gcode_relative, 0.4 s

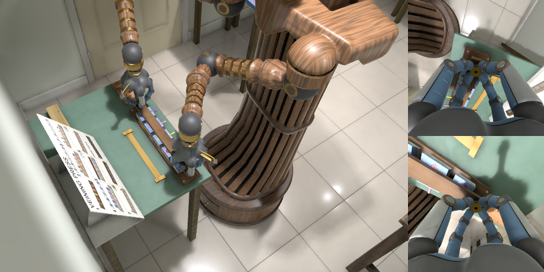R 516 -225 86, 0 1 -100, -10 -100 -1, 23, tips 0 -21 179, 21 0 178, 0 22 179, -21 0 179. L 473 169 86, 0 0 -100, 31 95 0, 23, tips 0 21 180, 22 0 179, 0 -21 180, -21 0 180. Camera 831 803 1383, -31 -47 -83, -88 48 6

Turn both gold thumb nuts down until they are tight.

T1 G91 G1 X0.3 Y-0.4 Z0.1 A-0.2 B-0.2 C16.9 S30.2
T1 M100 (thumb) 0.0 -6.4 1.3
T1 M100 (index) 6.6 0.3 1.4
T1 M100 (middle) 0.4 6.5 1.4
T1 M100 (ring) -6.8 -0.3 1.4
T2 G91 G1 X-0.1 Y-0.1 Z-0.4 A-0.1 B0.0 C17.3 S30.5
T2 M100 (thumb) 0.0 7.0 0.9
T2 M100 (index) 6.3 0.3 1.0
T2 M100 (middle) 0.4 -6.6 0.9
T2 M100 (ring) -6.2 -0.4 0.8
